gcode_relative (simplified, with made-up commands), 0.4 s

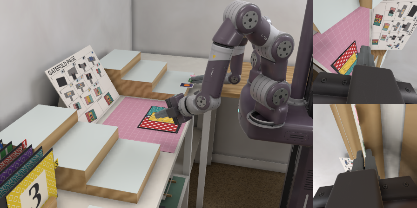R 401 -472 43, 99 -1 -17, -17 1 -99, 8. L 433 231 156, 78 -37 -50, 45 -22 86, 0. Base. Camera 189 1340 713, 21 -89 -41, -97 -23 2

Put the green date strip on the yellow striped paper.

T1 G91 G1 X-1.2 Y0.9 Z13.4 A0.0 B0.0 C0.0 S6.6
T2 G91 G1 X-1.0 Y1.2 Z0.2
